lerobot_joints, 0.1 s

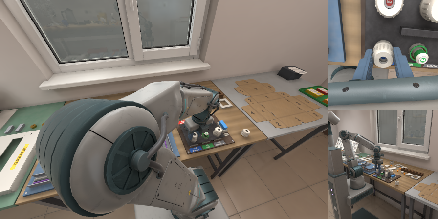R joints 89 -29 45 143 24 61 113, 259 -108 66, 0 0 -100, 12 -99 0, 32. Torso joints 355. Base. Camera 1 125 550, 68 -22 -70, -31 -95 0
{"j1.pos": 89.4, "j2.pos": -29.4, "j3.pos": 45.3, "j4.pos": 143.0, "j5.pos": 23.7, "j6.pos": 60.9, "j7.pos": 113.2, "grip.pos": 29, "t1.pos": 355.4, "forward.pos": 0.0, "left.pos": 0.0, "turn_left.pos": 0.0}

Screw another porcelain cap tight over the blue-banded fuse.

{"j1.pos": 97.0, "j2.pos": -33.6, "j3.pos": 48.9, "j4.pos": 143.0, "j5.pos": 28.0, "j6.pos": 63.5, "j7.pos": 129.5, "grip.pos": 0, "t1.pos": 355.4, "forward.pos": 0.1, "left.pos": 0.0, "turn_left.pos": 0.0}
